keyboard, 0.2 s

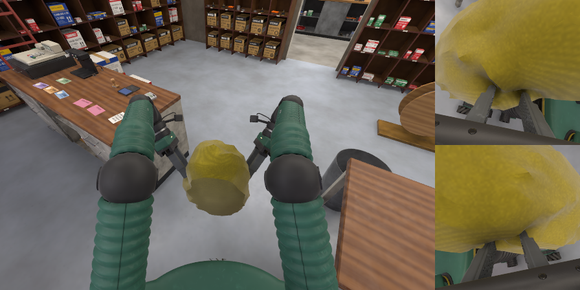R 106 508 338, -49 75 -45, 1 52 85, 41. L -111 509 345, 50 76 -42, 4 -50 -86, 42. Base. Head 0 47. Camera 1497, 0 73 68, 100 0 0

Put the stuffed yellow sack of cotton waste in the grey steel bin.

R> x1 L> x3 B 56 36 -7.2
